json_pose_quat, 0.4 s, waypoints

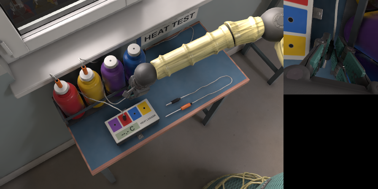R 825 60 78, 24 8 -97, 92 -35 20, 15. Base. Camera 449 388 1195, 28 -29 -92, -71 -70 0
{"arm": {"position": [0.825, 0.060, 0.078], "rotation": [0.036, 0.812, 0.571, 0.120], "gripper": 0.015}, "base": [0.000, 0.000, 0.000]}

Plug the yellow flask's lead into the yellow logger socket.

{"arm": {"position": [0.807, 0.066, 0.135], "rotation": [-0.022, 0.854, 0.424, 0.301], "gripper": 0.000}}
